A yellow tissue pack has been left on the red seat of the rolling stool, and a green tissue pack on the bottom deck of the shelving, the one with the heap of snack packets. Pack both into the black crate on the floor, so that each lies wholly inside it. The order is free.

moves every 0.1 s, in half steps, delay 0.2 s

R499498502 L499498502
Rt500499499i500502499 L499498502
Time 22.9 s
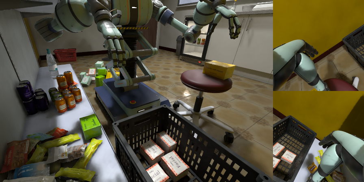C527 R480527376500600500551500414096t515488623i521606624m504606625r487607622e393503427 L605508426501600500450500587096t515512623i521394624m504394625r487393622e601510511

Rt500492497i500509496m500505498r500503499
Rt498485492i500517490m500513493r500510495
Rt500481487i500522484m500520486r500515490
Rt500484488i500517488m500514489r500516488
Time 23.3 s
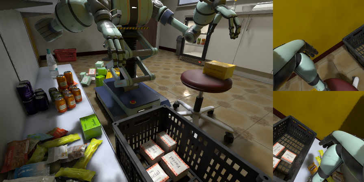C527 R480527376500600500551500414096t515483621i521609623m504609624r487609621e394503427 L605508426501600500450500587096t515512623i521394624m504394625r487393622e601510511

Rt500490491i500510490m500510491
Rt500495494i500504495m500506495r500508493
Rt501498497r500506495
hold
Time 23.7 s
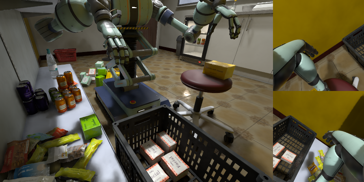C527 R480527376500600500551500414096t514464608i521629608m504628610r487626609e394503427 L605508426501600500450500587096t515512623i521394624m504394625r487393622e601510511

Lt500501499i500498499
Lt500508497i500491496m500495498r500498499
Lt499515492i500485492m500486492r500491495
Lt501520487i500479486m500484489r500485490
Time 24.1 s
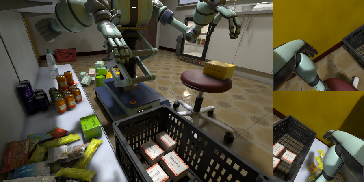C527 R480527376500600500551500414096t515464606i521630607m504630608r487631604e394503427 L605508426501600500450500587096t515512623i521394624m504394625r487393622e601510511

Lt501517486i500482485m500485488r500483488
Lt500510491
Lm500492494r500492494
Lt499501498r500495495
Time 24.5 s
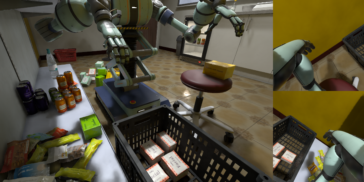C527 R480527376500600500551500414096t515464606i521630607m504630608r487631604e394503427 L605508426501600500450500587096t516534610i521373610m504375613r487376610e601510511

Lt500500499
R492510507500506500500 L502500507500506500500r500498498
R482526514500516500500 L510504513500516500500
R472542521500526500500 L519508522500526500500
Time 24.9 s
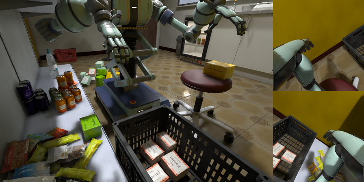C527 R480527376500600500550500414096t515464606i521630607m504630608r487631604e394503427 L605508426501600500450500587096t515536606i521370607m504369608r487370605e601510511

R465552524500532500500 L522512527500532500500
R461560526498536499500 L524514528499534502500
R461562528498538499500 L527514528499534502500
R461560528500538500500 L528512529500536500500
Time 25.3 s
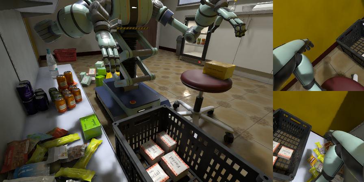C527 R474537380500600500532500405096t515464606i521630607m504630608r487631604e389505431 L610510431501600500469500595096t515536606i521370607m504369608r487369604e604512518

R461560526500536503500 L527512528500536500500
R462562527500536503500 L526514529500536500500
R461562528500536500500 L526514529500536500500
R461560528500536500500 L526514529499536502500
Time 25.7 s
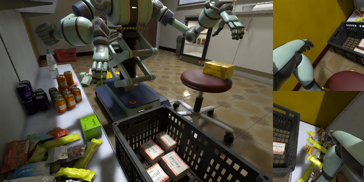C527 R466551386500600500504500400096t515464606i521630607m504630608r487631604e385509437 L616513437501600500496500600096t515536606i521370607m504369608r487369604e607512526

R461560528500536500500 L526514529499534502500
R461562528500536500500e508530519 L527514528500534500500
R461562528499536502500e508530519 L525512526500536500500
R462562527499536502500 L524512528500536500500
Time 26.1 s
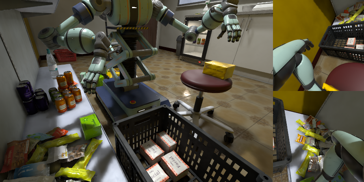C527 R458564392501600500477500403096t515464606i521630607m504630608r487631604e384514443 L622517443500600500523500597096t515536606i521370607m504369608r487369604e610511532

R462560527500536500500 L526514529500536500500
R460560527500538500500 L526514529500536500500
R461560528500538500500 L524514528500536500500
R461562528502536501500 L524512528500534500500
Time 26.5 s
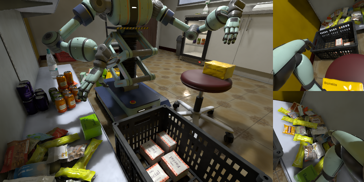C527 R449578397501600500451500413096t515463606i521630607m504630608r487631604e383520448 L628520448500600500549500587096t515536606i521370607m504369608r487369604e611509533

R461560528500536503500 L526512529500534500500
R462560527499536502500e516530522 L526514529500536500500
R462560527500534500500 L524512528500536500500
R466552525500530500500 L520512523501530498500e508468479
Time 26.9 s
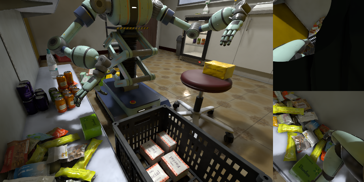C527 R441592403500600500429500430096t515463606i521630607m504630608r487631604e385526455 L633523454500600499570501571096t515536606i521370607m504369608r487369604e613506533

R474542521500526500500 L516508519501524498500e511464486
R482526514500516500500 L511504516500516500500e506474485
R492510507500506500500
hold
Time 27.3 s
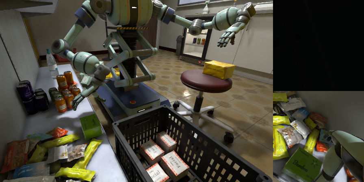C527 R435602407500600500415500447096t515463606i521630607m504630608r487631604e386531460 L638526459500600500584500555096t515536606i521370607m504369608r487369604e615500532

hold
hold
hold
R500496500 L498498503
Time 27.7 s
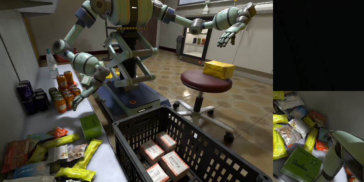C527 R434603408500600500415500448096t515463606i521630607m504630608r487631604e386532461 L638526459500600500585500553096t515536606i521370607m504369608r487369604e615499532

hold
hold
L496498502
R499504502 L496504502
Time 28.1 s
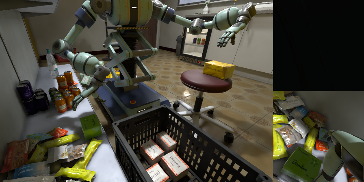C527 R434603408500600500415500448096t515463606i521630607m504630608r487631604e386532461 L638526459500600500584500554096t515536606i521370607m504369608r487369604e615499532

R499518502e509522494 L498516503e498514483
R499532502e509540494 L498530503e498530483
R499534502e508546496 L498536503e496536482
R499524502e508534496 L499526502e496526482
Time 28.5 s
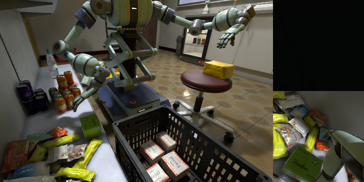C527 R434606408500600500415500448096t515463606i521630607m504630608r487631604e386533461 L638529459500600500584500554096t515536606i521370607m504369608r487369604e615500532

R499512502e509520494 Le496512482
hold
L496498502
hold
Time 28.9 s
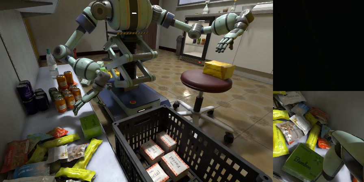C527 R434610408500600500415500448096t515463606i521630607m504630608r487631604e386539461 L638533459500600500584500554096t515536606i521370607m504369608r487369604e615507532

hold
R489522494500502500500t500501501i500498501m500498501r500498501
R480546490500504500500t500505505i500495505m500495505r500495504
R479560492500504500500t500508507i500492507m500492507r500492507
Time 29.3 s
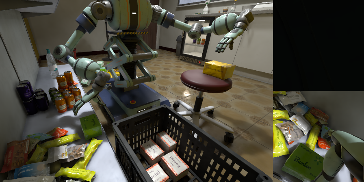C527 R434611408500600500415500448096t515464606i521630607m504630608r487631604e386539461 L638533459500600500584500554096t515536606i521370607m504369608r487369604e615507532

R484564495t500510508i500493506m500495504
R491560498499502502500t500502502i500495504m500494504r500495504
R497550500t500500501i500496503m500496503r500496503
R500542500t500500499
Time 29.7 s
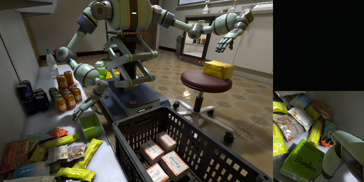C527 R430624406500600500413500450096t515472614i521622614m504623614r487623611e389542462 L638533459500600500584500554096t515536606i521370607m504369608r487369604e615507532

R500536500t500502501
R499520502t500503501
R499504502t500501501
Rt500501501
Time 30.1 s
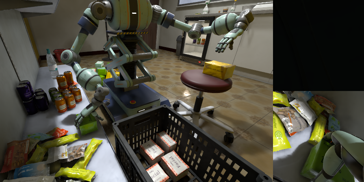C527 R430634405500600500413500451096t515473614i521619616m504620617r487620614e394546464 L638533459500600500584500554096t515536606i521370607m504369608r487369604e615507532

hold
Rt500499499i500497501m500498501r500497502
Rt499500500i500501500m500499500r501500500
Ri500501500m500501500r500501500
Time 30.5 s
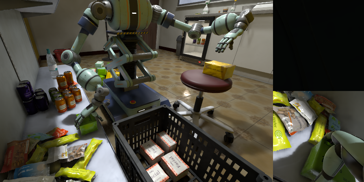C527 R430634405500600500413500451096t515474615i521619616m504620617r487620614e394547464 L638533459500600500584500554096t515536606i521370607m504369608r487369604e615507532

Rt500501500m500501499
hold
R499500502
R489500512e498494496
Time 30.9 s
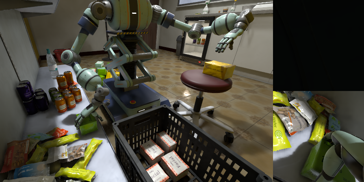C527 R430634405500600500413500451096t515475615i521619616m504619617r488620614e394547464 L638533459500600500584500554096t515536606i521370607m504369608r487369604e615507532

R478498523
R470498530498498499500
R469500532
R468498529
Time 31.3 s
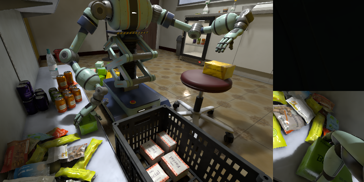C527 R427634409500600500413500450096t515475615i521619616m504619617r488620614e392545464 L638533459500600500584500554096t515536606i521370607m504369608r487369604e615507532

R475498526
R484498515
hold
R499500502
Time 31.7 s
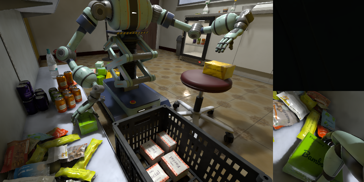C527 R421634415500600499414500450096t515475615i521619616m504619617r488620614e386542468 L638533459500600500584500554096t515536606i521370607m504369608r487369604e615507532

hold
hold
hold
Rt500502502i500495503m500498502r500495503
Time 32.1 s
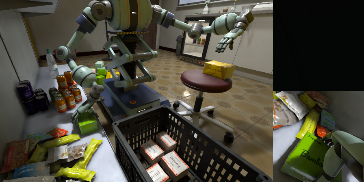C527 R421634415500600500414500450096t515475615i521619616m504619617r488620614e385542468 L638533459500600500584500554096t515536606i521370607m504369608r487369604e615507532

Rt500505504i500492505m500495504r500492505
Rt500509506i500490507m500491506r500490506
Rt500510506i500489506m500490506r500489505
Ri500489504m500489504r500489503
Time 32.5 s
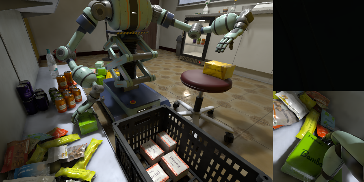C527 R421634415500600500414500450096t515478618i521613620m504616620r488614618e385542468 L638533459500600500584500554096t515536606i521370607m504369608r487369604e615507532

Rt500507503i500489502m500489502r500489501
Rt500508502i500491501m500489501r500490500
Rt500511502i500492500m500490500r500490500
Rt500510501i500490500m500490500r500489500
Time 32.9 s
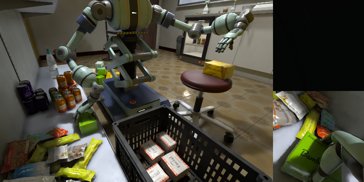C527 R421634415500600500414500450096t515487623i521599625m504602625r488600621e385542468 L638533459500600500584500554096t515536606i521370607m504369608r487369604e615507532

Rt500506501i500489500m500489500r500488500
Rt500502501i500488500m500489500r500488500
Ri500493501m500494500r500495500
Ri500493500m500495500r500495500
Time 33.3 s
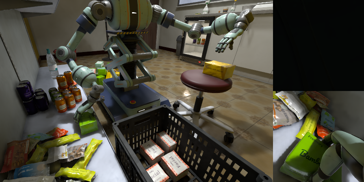C527 R421634415500600500414500450083t516491623i521590625m504589625r488589621e385542468 L638533459500600500584500554096t515536606i521370607m504369608r487369604e615507532

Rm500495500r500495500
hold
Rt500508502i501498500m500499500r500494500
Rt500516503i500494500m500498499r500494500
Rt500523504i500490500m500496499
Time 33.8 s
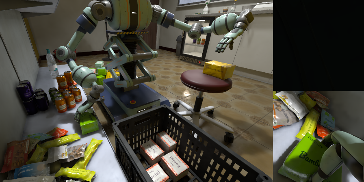C527 R421634415500600500414500450081t516488623i520586625m504584625r487585622e385542468 L638533459500600500584500554096t515536606i521370607m504369608r487369604e615507532

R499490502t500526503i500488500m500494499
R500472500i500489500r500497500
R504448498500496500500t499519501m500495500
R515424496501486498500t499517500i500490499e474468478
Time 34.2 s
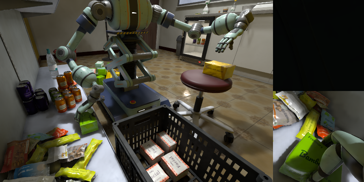C527 R421633415500600500414500450069t517498625i520583625m504582625r487583622e385541468 L638533459500600500584500554096t515536606i521370607m504369608r487369604e615507532

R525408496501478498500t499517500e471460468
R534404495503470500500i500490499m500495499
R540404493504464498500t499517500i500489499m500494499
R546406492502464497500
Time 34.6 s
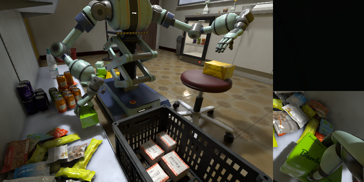C527 R424618414501600500419501442062t517503625i520581625m504580625r487584622e378534465 L638533459500600500584500554096t515536606i521370607m504369608r487369604e615507532

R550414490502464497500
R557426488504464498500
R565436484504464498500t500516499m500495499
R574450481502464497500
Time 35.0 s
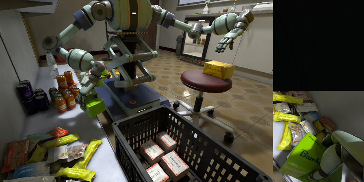C527 R434599413502600503437503422059t516504625i520579625m504579625r487583622e374525459 L638533459500600500584500554096t515536606i521370607m504369608r487369604e615507532

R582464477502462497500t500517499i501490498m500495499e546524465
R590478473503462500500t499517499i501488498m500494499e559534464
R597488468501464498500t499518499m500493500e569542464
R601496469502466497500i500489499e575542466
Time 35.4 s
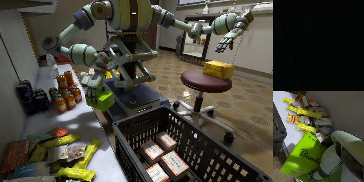C527 R450588409502600505461506408057t517506625i520578625m504578624r487583622e379526452 L638533459500600500584500554096t515536606i521370607m504369608r487369604e615507532

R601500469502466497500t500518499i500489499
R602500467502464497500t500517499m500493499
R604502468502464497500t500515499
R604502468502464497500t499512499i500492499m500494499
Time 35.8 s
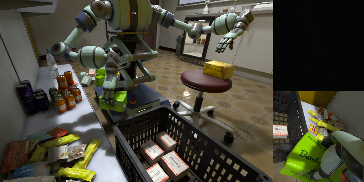C527 R472587401500600507487507401054t516507625i521576625m504576625r487583622e394534445 L638533459500600500584500554096t515536606i521370607m504369608r487369604e615507532

R601500469502466497500t499510499i500493499m500495499
R601500469502466497500t499509500i500494499m500496500
R602502467502464497500t500509500i500495499r500499500
R601502469502464497500t500509501m500497500
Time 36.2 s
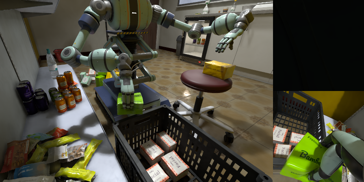C527 R494588394499600510514510401056t516504624i520575626m504575625r487582622e411538438 L638533459500600500584500554096t515536606i521370607m504369608r487369604e615507532

R597500471502466497500t500510500e589488472
R586500475502470497500t499513500i500493499m500495499e582484474
R564500481501478498500t500518500i500491499m499494499
R532500491500490497500t500518500r500498499
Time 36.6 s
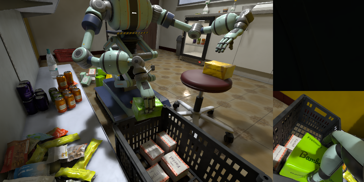C527 R516589387498599511540511409060t516501624i520576625m505576626r487583622e429537432 L638533459500600500584500554096t515536606i521370607m504369608r487369604e615507532

Rt500516500
Rt499512500i501494499m500496499
Rt499510500i501495499
Rt499508500i501496499m500497499r501499500
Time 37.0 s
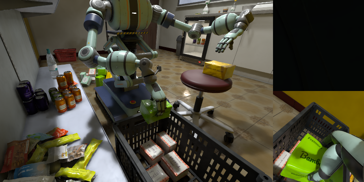C527 R525589384498599512549511414056t516503624i520575626m504575626r487582621e437536430 L638533459500600500584500554096t515536606i521370607m504369608r487369604e615507532

Rt499508501
Rt499509501
Rt499513500i500493499m500495499
Rt500520500i500490499m500494499
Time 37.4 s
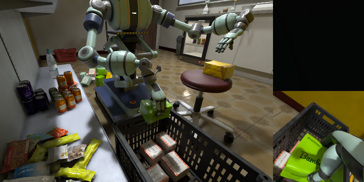C527 R525589384498599511549511413060t516501624i521576625m504576625r488583621e436536430 L638533459500600500584500554096t515536606i521370607m504369608r487369604e615507532

Rt500525499i500488498m500492498r500498500
Rm500493499
Rt500517500i500491499m500494499
Rt500512500i500493499
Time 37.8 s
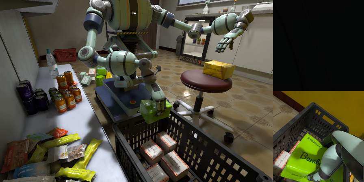C527 R525589384498599511549511413055t516504624i521574625m504575625r488583621e436536430 L638533459500600500584500554096t515536606i521370607m504369608r487369604e615507532

Rt500509500i500494499m500495499r500499500
Rt500507500i500496499m500496499
Rt499507500 Le506480495
Rt499508501i500496500m500496500 Le512468501
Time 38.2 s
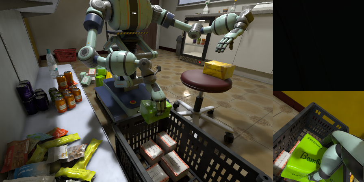C527 R525589384498599511549511413055t516504624i521574626m504575625r488583621e436536430 L638533459500600500584500554096t515536606i521370607m504369608r487369604e615507532

Rt499511500i500494499 Le512466501
Rt500516500i500492499m500494499 L499496502498500499500e510468497
Rt500522500i500489498m500492498r500498500 Le508468496
Rt500519500m500493498 Le506472492
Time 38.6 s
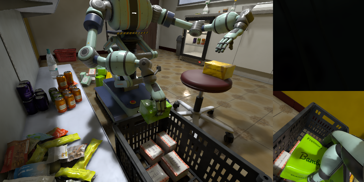C527 R525589384498599511549511413060t516500624i521576626m505576626r487583622e436536430 L638533459500600500585500553096t515536606i521370607m504369608r487369604e618502535

Rt500515500i500492499m500494499 Le504474491
Rt499511500i500495499m499496499r500499500 Le504474488
Rt499509500i500496499 Le504474485
Rt499508500 Le503474482
